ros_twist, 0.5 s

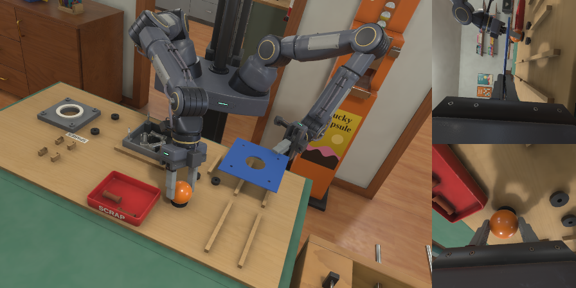R 709 33 50, 32 11 -94, -79 59 -20, 56. L 513 257 97, 85 -52 0, 0 0 -100, 4. Base. Camera 1283 116 634, -81 -3 -59, -17 97 18

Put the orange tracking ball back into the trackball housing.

right_twist: {linear: {x: -0.075, y: -0.054, z: 0.130}, angular: {x: 0.03, y: 0.15, z: -0.23}}
right_gripper: {position: 0.046}
left_twist: {linear: {x: 0.000, y: 0.000, z: 0.000}, angular: {x: 0.00, y: 0.00, z: 0.00}}
left_gripper: {position: 0.000}
cmd_vel: {linear: {x: 0.000, y: 0.000}, angular: {z: 0.000}}
